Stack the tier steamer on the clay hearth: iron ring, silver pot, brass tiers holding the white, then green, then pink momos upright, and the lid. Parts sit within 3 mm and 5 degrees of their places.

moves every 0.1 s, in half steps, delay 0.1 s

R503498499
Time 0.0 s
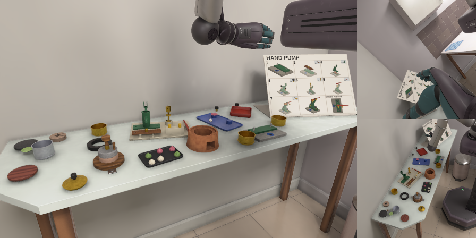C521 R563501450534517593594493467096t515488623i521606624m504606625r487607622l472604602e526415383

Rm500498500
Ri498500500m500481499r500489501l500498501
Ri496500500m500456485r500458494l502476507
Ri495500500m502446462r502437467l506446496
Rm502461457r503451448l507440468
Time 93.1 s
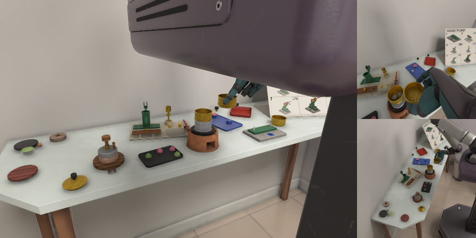C521 R539546412445582519533500594036t515511624i515579625m506545562r490543556l478542551e523432403

R501498498
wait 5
R482502504
R461506512
R436512521
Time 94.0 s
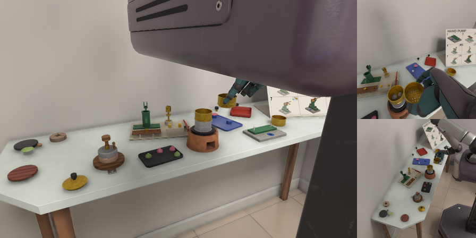C521 R538546412445582519533500594036t515511624i515579625m506545562r490543556l478542551e523432403

R422516526
R428518524
R441518520
R465518512
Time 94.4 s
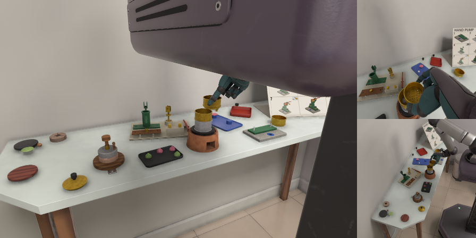C521 R526548416445582519533500594036t515511624i515579625m506545562r490543556l478542551e515431401

R485518504
R498516499
R501514498e496520504
R501512498e496516504
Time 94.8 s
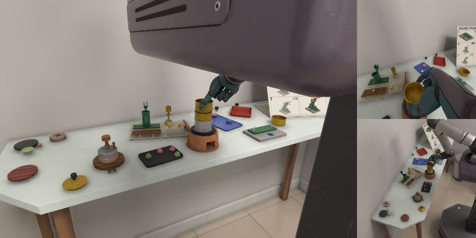C521 R522552418446582519533500594036t515511624i515579625m506545562r490543556l478542551e512433401

R501508498e496514503
R501506498
hold
R501500498
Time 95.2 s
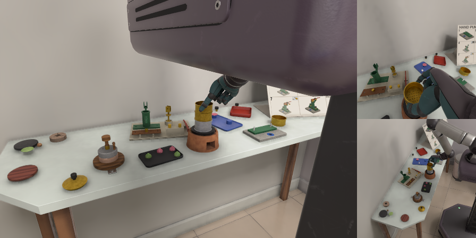C521 R522553418445582519533500594036t515511624i515579625m506545562r490543556l478542551e512435402

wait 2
Rt500507500i500494500
R501498498t501500500i500500501
R501496498t500498500i500502500
Rt500496500i500504500
R501492498t499491500i500510499m500499503r500499502l500499501
R501486498m500499506r500496504l501497503
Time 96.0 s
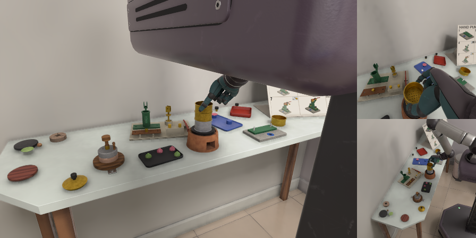C521 R522553418446582519533500594040t516509625i515582626m506545562r490543556l478542551e512435402

R504464497t500496500r500499505l500499504
R509444496i500501500m500500506r500499503l500499503
R530438490t500501500m500500506r500501504l501500505
R549448482
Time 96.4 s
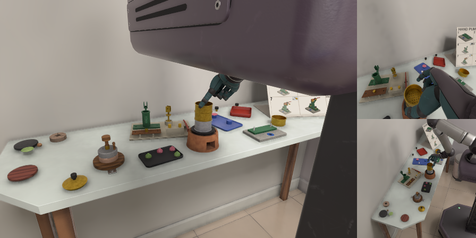C521 R522548418446582519533500594050t515502625i515591625m506544569r490541561l478540555e512429400

R545468482m500500503r500501503l501500504
Rr500500502l500500502
R509494496
Rr500499501e494502499
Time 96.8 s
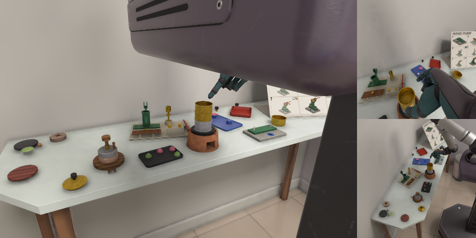C521 R529541415446582519533500594050t515503625i515590625m506544574r490542565l479539559e517424399

hold
Rr500499501
hold
R490500493500498500500t500511500i500488500
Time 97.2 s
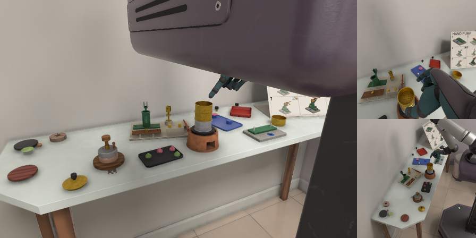C521 R529541415445582519533500594050t515503625i515590625m506544574r490541566l479539560e516424399

R468500484500496500500
R438500471501492498500t500510500i500489500
R412498461502488496500t500510500i500488500
R396498453500486496500t500509500i500488500e424492469
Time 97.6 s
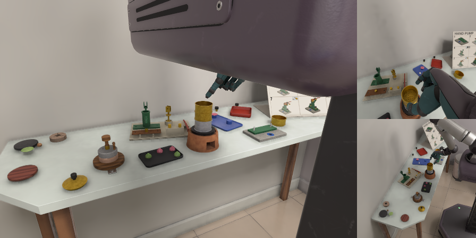C521 R524541413445582518531500595033t515513625i515578625m506544574r490540566l479539560e513424398

R391500450500484496500t500509500i500489500e416490462
R394514449500482496500t500510500i500494500e414508466
R399536452501480494500t500503499i500496499e419528478
R411560458501480494500t500507498i501491498m500500498r500500498l500500498e425560489
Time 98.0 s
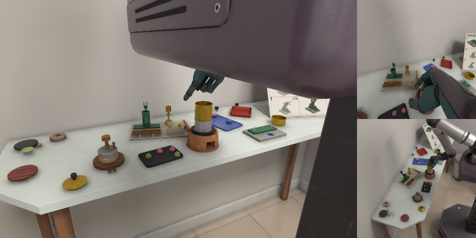C521 R506542405446583513522499598015t515524625i515565626m506544574r490540566l479539560e500423392

R425582467501482494500t500501500i500498500m500499500r499500500l501500500
R438598471500484496500t500505499i500496499m500500499r500500499l500500499
R447606476500484496500t501509498i501494498m500500497r500500497l500500498
R457602479500486496500t500500501i500504501m500500501r500500501l500500501
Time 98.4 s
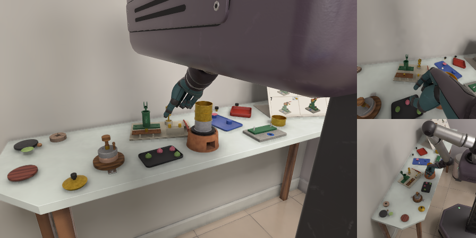C521 R492555399448585508511498599008t515529624i516560625m507543573r490540565l479539559e488435391

R464588482500488496500e467586495
R476568486499490497500r500500502e475568492
R483548489t500499500i499502500
R490530493501496498500
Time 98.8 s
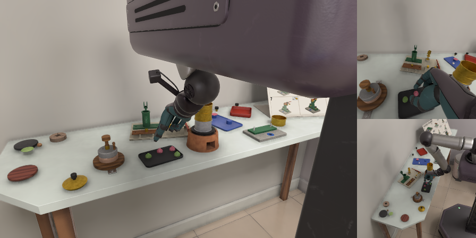C521 R485571395450587503503498600009t515529625i516563626m507543574r490540566l479539560e482451391

hold
hold
hold
hold
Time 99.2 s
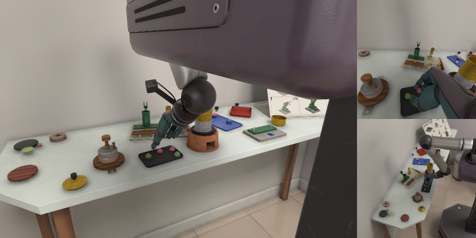C521 R483575394451587503501497600009t515530624i515564625m507543574r490540566l479539560e481455391

hold
hold
R504498502
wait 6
R492512498
R481526497
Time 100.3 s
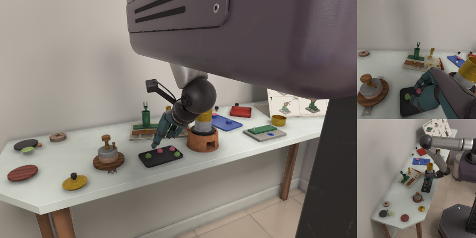C521 R483575395451587503501497600009t515530624i515564625m507543574r490540566l479539560e481455391

R475534496
R478534500
R485530499
R491524500
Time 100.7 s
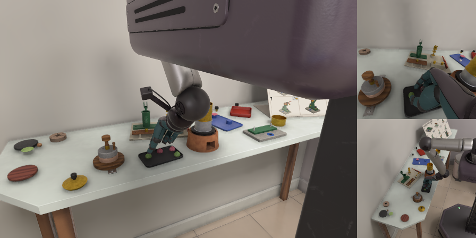C521 R480580395451587503501498600009t515530624i515564625m507543574r490540566l479539560e479459390

R498516499
hold
hold
hold
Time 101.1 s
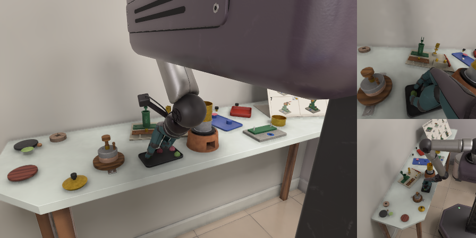C521 R478583395451587503501498600009t515530624i515564625m507543574r490540566l479539560e479462390

Rt500505500i501496500
hold
Rt500505500i500496500
Rt500504500i500496500
Rt500504500i500496500
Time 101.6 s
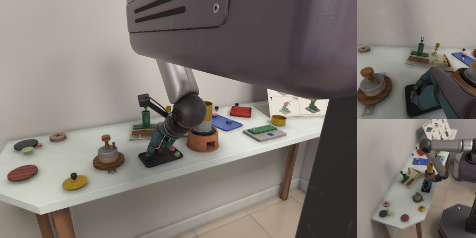C521 R479583395451587503501497600002t515534624i516560625m507543574r490540566l479539560e479462390

Rt500504500i501495500
Rt500504500i501495500
Rt500502499i500498499m500500499
Rm500500498r500500499l500500499
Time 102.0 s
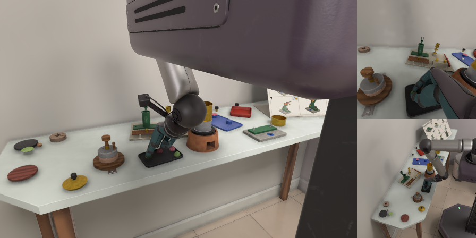C521 R479583395451587503501497600000t515538625i516556626m507543574r490540566l479539560e479462390

Rr500500498l500500498
Rt500503499i500498499m500500498
Ri500498500
hold
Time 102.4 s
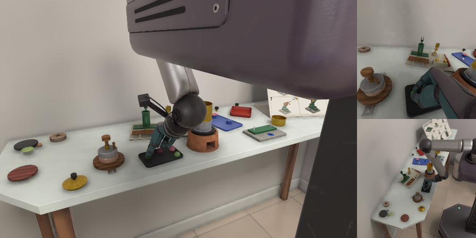C521 R479583395451587503501498600000t515538624i516556625m507544572r490540564l478539558e479462390

Rt500502500r500501499
Rl501500499
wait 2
R501498498
hold
